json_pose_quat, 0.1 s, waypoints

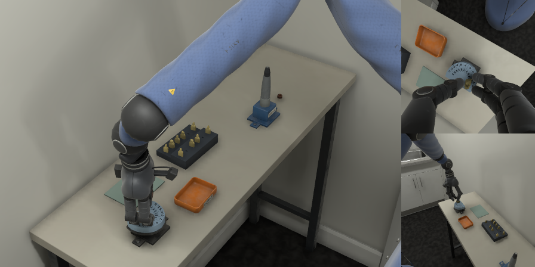R 672 209 102, 13 -16 -98, -62 75 -21, 15, tips 0 -20 176, 15 18 178, -15 19 178. Base. Camera -181 795 1126, 59 -52 -62, -67 -75 0
{"arm": {"position": [0.672, 0.209, 0.102], "rotation": [0.033, -0.337, 0.936, -0.099], "gripper": 0.015, "thumb": [0.000, -0.020, 0.176], "index": [0.015, 0.018, 0.178], "middle": [-0.015, 0.019, 0.178]}, "base": [0.000, 0.000, 0.000]}

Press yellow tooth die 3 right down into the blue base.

{"arm": {"position": [0.670, 0.215, 0.103], "rotation": [0.033, -0.337, 0.936, -0.095], "gripper": 0.014, "thumb": [0.000, -0.019, 0.176], "index": [0.015, 0.017, 0.178], "middle": [-0.015, 0.018, 0.178]}}
